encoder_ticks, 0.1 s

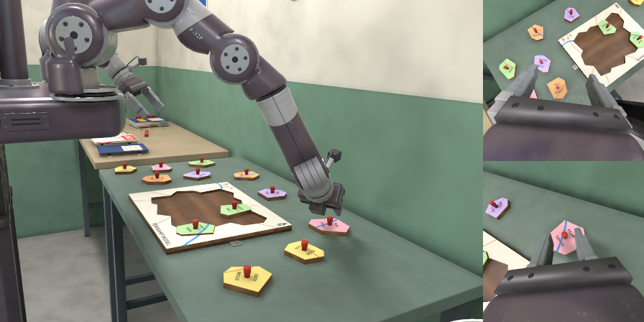R joints 23 65 51 35 97 43 37, 606 -251 71, 65 47 -60, 58 -82 -1, 42. L joints 58 26 21 131 83 43 -8, 319 318 253, 55 -40 -73, -69 -71 -13, 94. Torso joints 836. Base. Camera -36 -1005 431, 45 86 -25, 89 -46 2
2305,2787,2625,2452,3146,2540,2475,42,2713,2344,2283,3536,2995,2540,1963,94,836,0,0,2048

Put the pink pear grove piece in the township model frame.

2297,2812,2609,2437,3148,2535,2483,42,2713,2344,2283,3536,2995,2540,1963,94,836,0,0,2048
